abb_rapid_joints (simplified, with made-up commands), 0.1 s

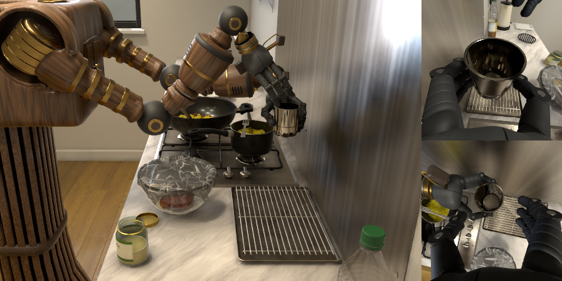R joints 47 -15 99 -7 -114 79, 685 -113 337, 53 15 -84, 26 -97 -1, 93, tips 0 -56 145, 23 54 147, 0 55 147, -23 55 146. L joints 56 -11 43 -119 84 -168, 729 -95 239, 4 -93 -37, -100 -5 0, 63, tips 0 42 145, 23 -36 147, 0 -39 146, -23 -38 147. Torso joints 870. Camera 496 -1295 647, 1 93 -36, 100 -1 1
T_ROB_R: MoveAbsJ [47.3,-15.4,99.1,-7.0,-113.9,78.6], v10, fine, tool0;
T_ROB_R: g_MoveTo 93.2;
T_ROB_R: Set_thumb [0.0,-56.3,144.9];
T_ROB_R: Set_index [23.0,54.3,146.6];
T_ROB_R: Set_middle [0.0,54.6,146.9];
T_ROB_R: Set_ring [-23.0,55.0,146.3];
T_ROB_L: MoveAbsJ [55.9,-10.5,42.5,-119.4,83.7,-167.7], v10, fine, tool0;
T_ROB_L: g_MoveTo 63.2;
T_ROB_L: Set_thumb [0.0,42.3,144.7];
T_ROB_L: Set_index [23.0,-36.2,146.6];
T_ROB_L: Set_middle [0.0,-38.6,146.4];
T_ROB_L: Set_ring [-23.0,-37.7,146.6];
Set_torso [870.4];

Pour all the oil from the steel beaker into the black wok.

T_ROB_R: g_MoveTo 93.9;
T_ROB_R: Set_thumb [0.0,-56.7,144.9];
T_ROB_R: Set_index [23.0,54.7,146.6];
T_ROB_R: Set_middle [0.0,55.0,146.9];
T_ROB_R: Set_ring [-23.0,55.4,146.2];
T_ROB_L: MoveAbsJ [55.8,-10.5,42.6,-119.4,83.7,-167.6], v10, fine, tool0;
T_ROB_L: g_MoveTo 48.3;
T_ROB_L: Set_thumb [0.0,7.5,135.0];
T_ROB_L: Set_index [23.0,-16.1,142.7];
T_ROB_L: Set_middle [0.0,-17.1,142.6];
T_ROB_L: Set_ring [-23.0,-16.2,142.6];
